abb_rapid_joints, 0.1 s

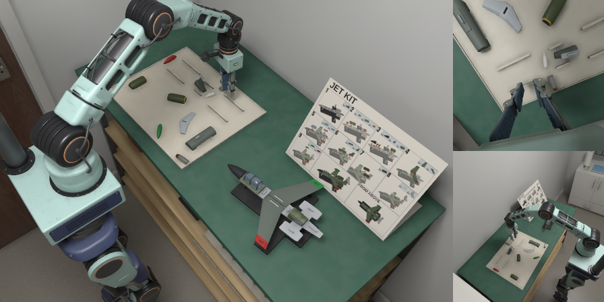R joints -13 59 -2 68 2 54 18, 639 124 75, -1 0 -100, 14 99 0, 27. Torso joints 455. Base. Camera -74 -754 1203, 38 47 -80, 78 -62 0
MoveAbsJ [-12.7,58.6,-2.2,68.5,2.4,53.6,17.8], vmax, fine, tool0;
g_MoveTo 27.0;
Set_torso [455.3];
Set_base [0.0,0.0,0.0];

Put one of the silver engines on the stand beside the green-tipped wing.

MoveAbsJ [-15.4,65.1,-0.8,57.1,0.8,57.7,15.4], vmax, fine, tool0;
